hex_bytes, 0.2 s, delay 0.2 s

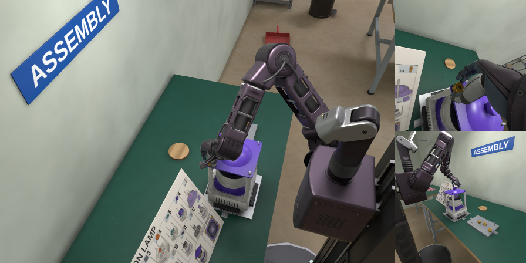R 10 869 647, 0 100 0, -42 0 91, 32, tips 13 17 104, 20 61 105, 5 61 105, -8 34 55, -18 32 49. Base. Camera 1124, -3 74 67, 100 3 0

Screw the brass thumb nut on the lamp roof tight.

8067F78017FC7FD3E3B8B80081F8008007E68008007E6800800800800800800800800800800
